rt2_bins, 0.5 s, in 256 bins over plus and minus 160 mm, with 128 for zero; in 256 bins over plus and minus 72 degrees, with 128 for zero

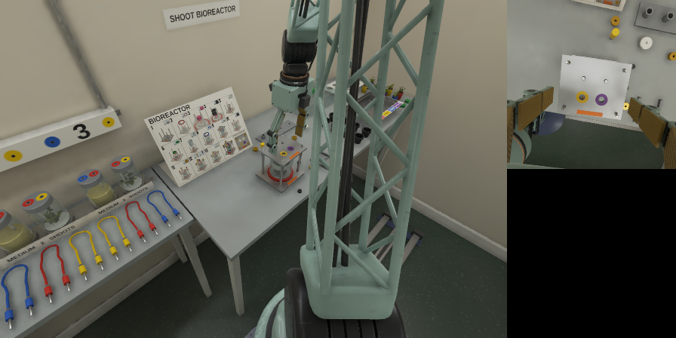R 487 -417 194, 0 0 -100, 6 -100 0, 147. Base. Camera 42 155 738, 53 -48 -69, -67 -74 0

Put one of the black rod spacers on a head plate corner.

0 64 133 115 128 127 130 142 128 128 128
